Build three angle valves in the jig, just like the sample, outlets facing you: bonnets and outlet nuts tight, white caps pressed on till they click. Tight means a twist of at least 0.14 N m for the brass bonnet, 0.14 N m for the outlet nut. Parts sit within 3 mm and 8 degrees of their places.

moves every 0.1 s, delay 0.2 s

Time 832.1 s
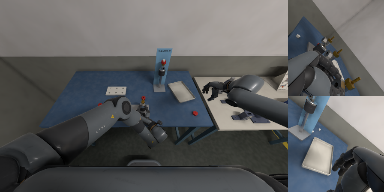C551 R600617347501600500502500600043t516517623i526577624m506576624r487540567e625548238 L496650346500501600600498500018t518471623i525437625m506436625r487460560e472582302 E500552

Lt500479493i499512496m500512495r500499498
hold
Lt499480493i499511496r500499499
Lt499477492i499513496m500513495
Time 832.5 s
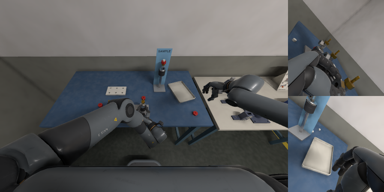C551 R600617347501600500502500600043t516517623i526577624m506576624r487540567e625548238 L496650346500501600600505500018t519471623i525437625m506436625r487458557e475582300 E500552

L500501502500500501500t500469487i499517494m500517493
Lt500468486m500517492
L500501502499501502500i499518493
hold
L500501502500500501500
L500501502500500501500
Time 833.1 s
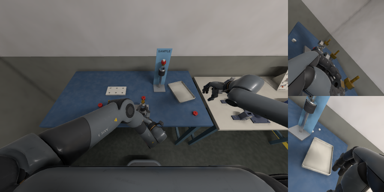C551 R600617347501600500502500600043t516517623i526577624m506576624r487540567e625548238 L496650346500501600600507500017t518470623i525437625m506436625r486457556e475582300 E500552

hold
hold
L500501501500500498500t499484495i499509497m500509497
L500501500500500495500t500501500i500501500m500501500
